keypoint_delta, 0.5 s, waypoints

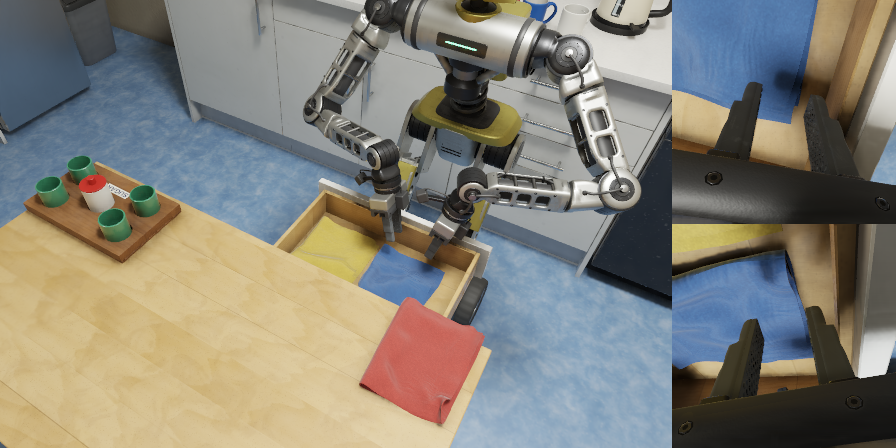R 153 941 870, 18 94 -29, 51 16 85, 33. L 243 939 815, -26 97 -3, 50 16 85, 33. Base. Camera 1691, 1 72 69, 100 -1 0

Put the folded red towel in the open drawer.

R499460497501500502501500502 L500460499500501498499500499 B500500500
